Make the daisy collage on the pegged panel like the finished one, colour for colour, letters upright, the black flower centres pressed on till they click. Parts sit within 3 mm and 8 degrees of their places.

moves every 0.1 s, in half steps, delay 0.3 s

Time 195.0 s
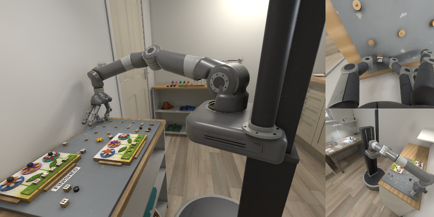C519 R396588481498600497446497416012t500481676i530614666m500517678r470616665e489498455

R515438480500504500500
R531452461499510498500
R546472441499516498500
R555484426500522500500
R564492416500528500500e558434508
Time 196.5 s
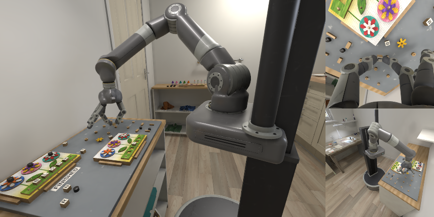C519 R432574430496600500407496465012t500481676i530614666m500517678r470616665e518454449

R568502405497534499500e516466452
R562504417497528499500e512474458
R552510429497520499500e503480462
R540522446499514498500e489492474
R528530464499510498500
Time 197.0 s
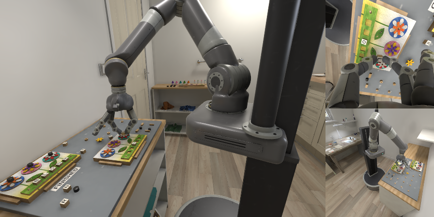C519 R452574403496600501400496499012t500481676i530614666m500517678r470616665e523441434

R514530481
R505522491
hold
R502502499
hold
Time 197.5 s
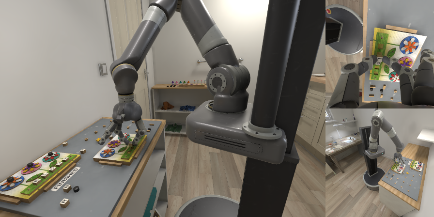C519 R461580390497600501401497512012t500481676i530614666m500517678r470616665e520439427

hold
hold
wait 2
R496502502500502500500
hold
R498504501500502500500
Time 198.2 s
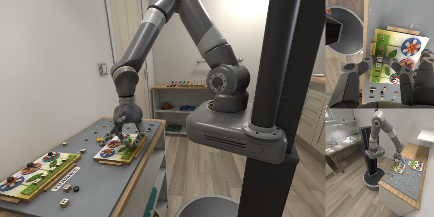C519 R462581389497600501401497512012t500481676i530614666m500517678r470616665e519440427

hold
R500506500
R501508502
hold
hold
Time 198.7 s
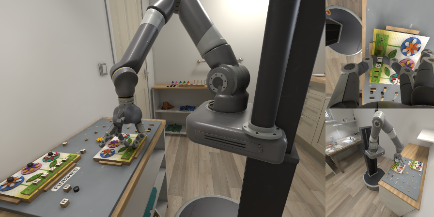C519 R461582390497600501401497513012t500481676i530614666m500517678r470616665e518440427

Rt500503499i500501499m500495498r500501499
Rt500501500i500501500m500498500r500501500
Rt500499500m500501500
Rt500498500i500499501m500502500
Rt500497500m500504500
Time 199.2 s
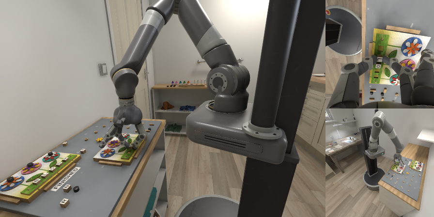C519 R461583390497600501401497513012t500481676i530614666m500516678r470616664e517440427

Rt500496500m500504500
Rm500504500
Ri500504496r500506496
Ri500506495
Ri500505496r500506495
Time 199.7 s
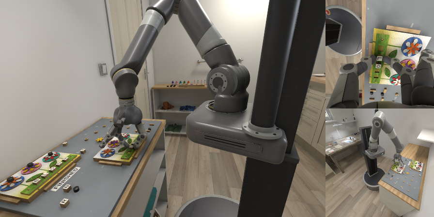C519 R461583390497600501401497513020t500477676i530614666m500521679r470614666e517440427

Ri500506495r500507494
Ri500505496m500499500
Ri500505496
R500494500i500505496
R500486500i500505495r500501499
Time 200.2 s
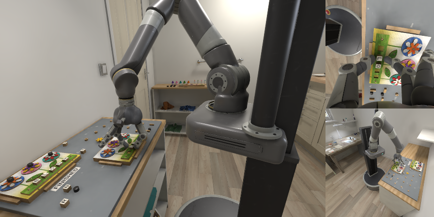C519 R461583390497600501401497513023t500476676i530617664m500522678r470622659e517440427

R500478500
R500474500i500504496
R500484500
hold
R500500500
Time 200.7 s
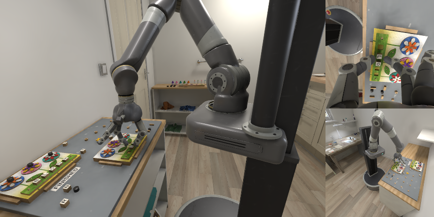C519 R461579390497600501401497513022t500476676i530620661m500521678r470624657e520439426

hold
R497498499t500505500i500504497m500495500
R484488503498508501500t500506500m500494500
R465480509498518501500t500506500m500494500
R439482515496540502500t500503499i500501499m500496499r500499501
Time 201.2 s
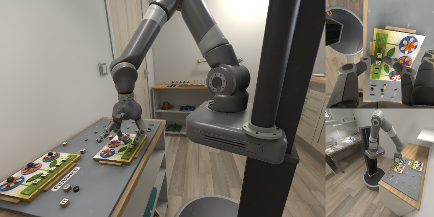C519 R461578390497600501401497513020t500477676i530622660m500520678r470625657e521438426

R420490517492562501500t500505498i500496504m500493497r500494505e467520514
R408496520491576504500t500502500i500500499m500499500r500500499e462524512
R409500522492586506500i500501499m500501501r500502498
R413500520491588508500m500503501
R417498519491590510500
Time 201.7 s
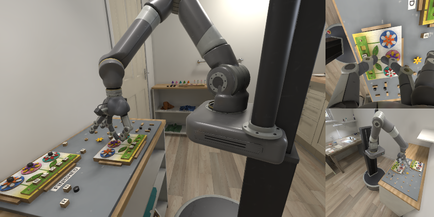C519 R446574393496600498413497549005t500483675i530622659m500512677r470621660e518440428

R419498520496590511500e468506470
R420498517499590513500e466506462
R421500514499590513500
R423500514501588513500
R421500514504588514500
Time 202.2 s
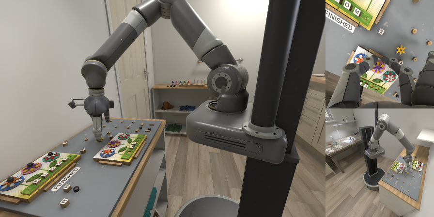C519 R422574399486599499480498598008t500483676i530625657m500515678r470625656e507445424

R417500514506590513500
R413498516507590512500e439540439
R411500517509588511500e433554442
R416502517510578509500e432566444
R421504514509566507500
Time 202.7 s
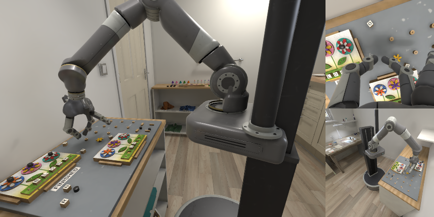C519 R400574404482597515561499579008t500483676i530625657m500515678r470625656e494450410

R429512513509556505500
R438522512508546503500
R456528508505528502500
R476526504503512503500
R493516503
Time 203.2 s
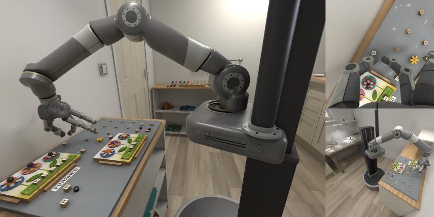C519 R379576409493595532597499524008t500483676i530625657m500515678r470625656e476469397

R498508501
hold
hold
hold
hold
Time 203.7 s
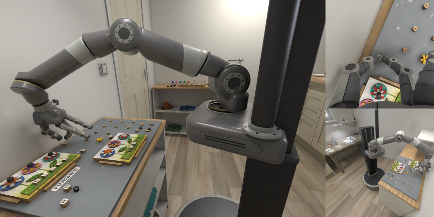C519 R374581410495594534599500515008t500483676i530625657m500515678r470625656e469480393

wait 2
R501508502498502501500
R501518502498506501500
R500522500
R499518498
R500512500
R503510501
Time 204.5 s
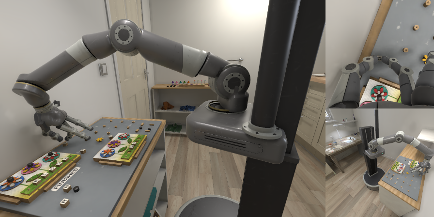C519 R374584410496594534599500512008t500483676i530625657m500515678r470625656e469481394

R507506501
R512502502
R517500504
R522500506
R519500505
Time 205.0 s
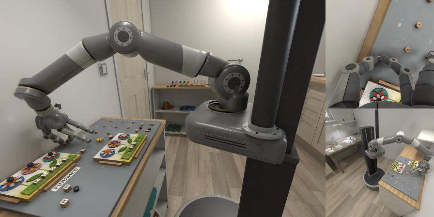C519 R375587410496594534599500513009t500483676i530625657m500515678r470625656e469482394

R514500503m500499500
Rt500500499
hold
R500496500
R500488500
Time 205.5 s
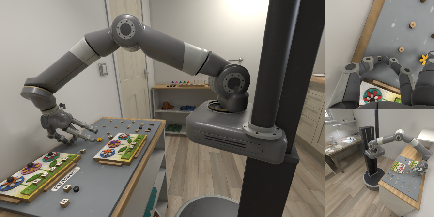C519 R380587411495594534599500512008t500483676i530625657m500515678r470625656e471477395

R500470500
R500460500e508484508
R500472500e506490508
R501490502e499498503
hold
